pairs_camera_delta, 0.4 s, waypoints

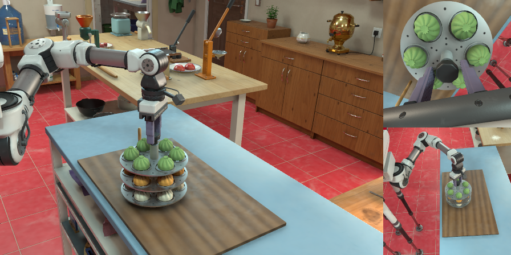R -112 26 1162, -4 92 39, -28 37 -89, 45. Base. Camera 706, 4 -92 -40

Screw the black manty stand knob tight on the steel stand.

position x=+0 y=+0 z=+0 rotation rx=+1.7 ry=-51.7 rz=-22.0 | base forward=+0 left=+0 turn_left=+0.0
